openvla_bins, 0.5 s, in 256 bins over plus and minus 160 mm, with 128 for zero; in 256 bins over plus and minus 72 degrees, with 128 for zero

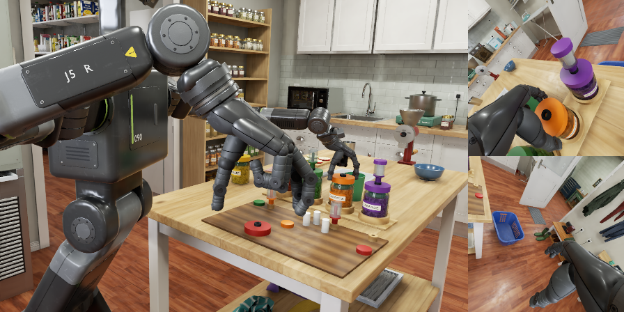R 32 60 497, -3 98 22, 100 3 1, 91, tips 15 -6 124, 24 100 125, 6 100 125, -10 41 66, -21 39 60. L 383 71 1349, -3 98 22, -94 4 -33, 87, tips 15 4 124, 24 -98 126, 7 -98 125, -10 -41 66, -21 -39 59. Base. Camera 480, 3 -98 -21

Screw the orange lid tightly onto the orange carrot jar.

129 129 127 128 128 128 242 128 128 128 128 128 128 128 128 128 128 128 128 128 128 128 128 128 127 130 80 117 232 128 128 128 128 128 128 128 128 128 128 128 128 128 128 128 128 128 128
